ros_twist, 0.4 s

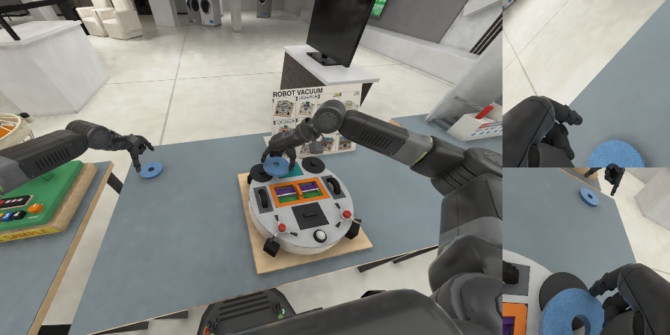R 460 -186 959, 0 1 -100, 49 87 1, 57, tips 15 -1 125, 15 98 125, 6 45 62, -10 43 56, -22 42 51. L 643 302 898, 0 0 -100, -97 25 0, 72, tips 15 12 123, 15 -106 124, 6 -43 74, -10 -40 66, -21 -39 59. Base. Head -11 46. Camera 92 -16 1381, 65 -14 -75, -20 -98 1

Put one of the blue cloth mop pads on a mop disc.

right_twist: {linear: {x: 0.015, y: -0.253, z: 0.000}, angular: {x: 0.00, y: 0.00, z: 0.00}}
right_gripper: {position: 0.042}
right_thumb: {thumb_x: 0.000, thumb_y: 0.000, thumb_z: 0.000}
right_index: {index_x: 0.000, index_y: 0.000, index_z: 0.000}
right_middle: {middle_x: 0.000, middle_y: 0.000, middle_z: 0.000}
right_ring: {ring_x: 0.000, ring_y: 0.000, ring_z: 0.000}
right_little: {little_x: 0.000, little_y: 0.000, little_z: 0.000}
left_twist: {linear: {x: 0.000, y: -0.001, z: 0.000}, angular: {x: 0.00, y: 0.00, z: 0.00}}
left_gripper: {position: 0.072}
left_thumb: {thumb_x: 0.000, thumb_y: 0.000, thumb_z: 0.000}
left_index: {index_x: 0.000, index_y: 0.000, index_z: 0.000}
left_middle: {middle_x: 0.000, middle_y: 0.000, middle_z: 0.000}
left_ring: {ring_x: 0.000, ring_y: 0.000, ring_z: 0.000}
left_little: {little_x: 0.000, little_y: 0.000, little_z: 0.000}
cmd_vel: {linear: {x: 0.000, y: 0.000}, angular: {z: 0.000}}
head: {pan: 0.00, tilt: 0.00}
